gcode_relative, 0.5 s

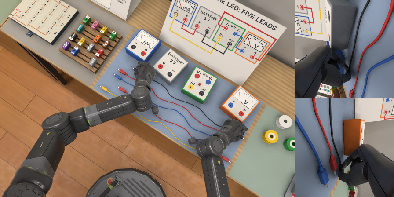R 622 -120 816, 29 -64 -71, 91 42 0, 3, tips 15 33 124, 16 59 126, 6 44 75, -10 40 66, -21 39 60. L 560 364 817, 3 71 -71, -100 4 0, 2, tips 15 -34 125, 16 -59 126, 6 -44 74, -10 -40 66, -21 -39 59. Base. Camera 287 53 1873, 19 18 -96, 66 -75 -1

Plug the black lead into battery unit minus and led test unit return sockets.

T1 G91 G1 X0.0 Y2.4 Z32.2 A3.6 B-6.7 C1.6 S0.4
T1 M100 (thumb) 4.0 31.7 -14.9
T1 M100 (index) 5.9 -29.0 -15.7
T1 M100 (middle) 0.1 0.2 -4.4
T1 M100 (ring) 0.0 0.0 -4.2
T1 M100 (little) 1.1 0.3 -3.2
T2 G91 G1 X-0.8 Y-0.9 Z31.2 A-2.0 B-10.5 C-0.3 S0.0
T2 M100 (thumb) 5.0 -32.0 -15.9
T2 M100 (index) 6.0 29.1 -15.9
T2 M100 (middle) 0.1 0.2 -5.6
T2 M100 (ring) 0.1 0.3 -4.8
T2 M100 (little) 0.6 -0.6 -4.1
